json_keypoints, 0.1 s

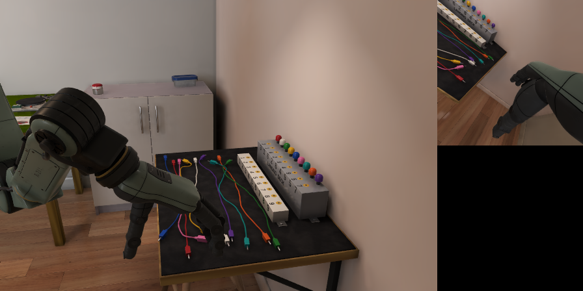R 484 -410 165, 0 0 -100, 100 0 0, 115, tips 19 -13 148, 27 125 149, 5 126 150, -16 126 145. Base. Camera 443 -872 529, 24 90 -38, 97 -25 0
{"arm": {"points": [484.1, -410.3, 285.4, 416.5, -410.3, 165.4, 551.7, -410.3, 165.4], "thumb": [19.4, -12.9, 147.5], "index": [27.3, 125.1, 149.1], "middle": [5.1, 125.7, 149.9], "ring": [-16.2, 126.1, 145.4]}, "base": [0.0, 0.0, 0.000]}

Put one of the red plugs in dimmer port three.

{"arm": {"points": [484.2, -410.5, 265.3, 416.6, -410.4, 145.3, 551.8, -410.4, 145.3], "thumb": [19.3, -12.8, 147.6]}}
